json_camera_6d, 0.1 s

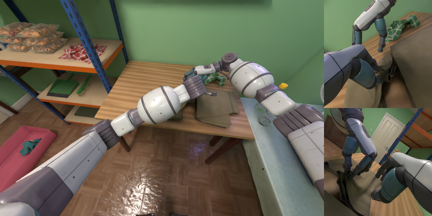R 190 -160 774, -47 56 68, -88 -27 -39, 43, tips 21 25 153, 30 88 154, 6 88 155. L 164 -65 741, 0 53 85, -6 84 -53, 0, tips 21 -43 154, 31 -64 155, 5 -59 153. Base. Head 0 52. Camera 1386, 0 -62 -78
{"right": {"position": [0.190, -0.160, 0.774], "rotation": [0.033, 0.785, -0.619, -0.883, -0.267, -0.386], "gripper": 0.043, "thumb": [0.021, 0.025, 0.153], "index": [0.030, 0.088, 0.154], "middle": [0.006, 0.088, 0.155]}, "left": {"position": [0.164, -0.065, 0.741], "rotation": [0.998, 0.047, -0.033, -0.057, 0.844, -0.533], "gripper": 0.000, "thumb": [0.021, -0.043, 0.154], "index": [0.031, -0.064, 0.155], "middle": [0.005, -0.059, 0.153]}, "base": [0.000, 0.000, 0.000], "head": [0.001, 0.902]}

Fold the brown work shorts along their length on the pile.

{"right": {"position": [0.190, -0.159, 0.774], "rotation": [0.033, 0.785, -0.619, -0.883, -0.267, -0.386], "gripper": 0.041, "thumb": [0.021, 0.027, 0.153], "index": [0.030, 0.088, 0.154], "middle": [0.006, 0.088, 0.155]}, "left": {"position": [0.164, -0.065, 0.741], "rotation": [0.998, 0.047, -0.033, -0.057, 0.844, -0.533], "gripper": 0.000, "thumb": [0.026, -0.081, 0.136], "index": [0.028, -0.037, 0.142], "middle": [0.007, -0.050, 0.148]}, "base": [0.000, 0.000, 0.000], "head": [0.000, 0.901]}
